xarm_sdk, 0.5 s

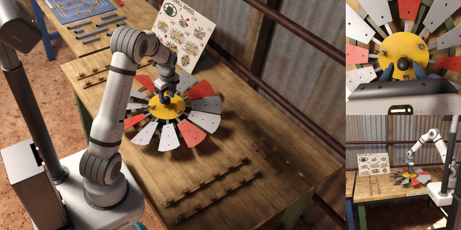R 485 299 127, 0 0 -100, 98 22 0, 52. Base. Camera -79 -660 1202, 36 58 -73, 86 -51 2
arm.set_servo_cartesian([485.0, 299.5, 126.8, 179.8, 0.1, 102.8])
arm.set_gripper_position(400)
base.move(0.0, 0.0, 0.0)

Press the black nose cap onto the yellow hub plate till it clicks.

arm.set_servo_cartesian([483.8, 299.4, 222.3, 179.8, 0.1, 102.8])
base.move(0.1, 0.0, 0.0)
